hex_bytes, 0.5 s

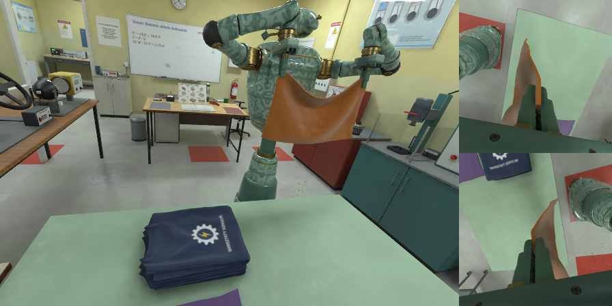R 213 29 869, 5 98 -17, -25 17 95, 3. L 617 31 976, 4 98 -17, 26 -17 -95, 3. Base. Camera 1459, 5 41 91, 99 -13 0

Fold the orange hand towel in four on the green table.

806864A59800800800FF2801799A5D800800800FFF800800800
